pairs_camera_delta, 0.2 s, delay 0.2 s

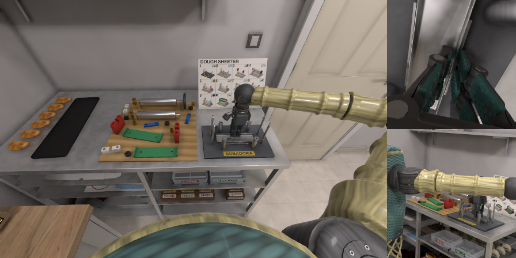R 219 18 821, 1 71 70, -2 -70 71, 12. Base. Head -19 45. Camera 1498, 0 -70 -71

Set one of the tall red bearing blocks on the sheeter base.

position x=+0 y=-4 z=-5 rotation rx=-0.1 ry=+0.0 rz=+0.0 grip=-2 | base forward=+0 left=+0 turn_left=+0.0
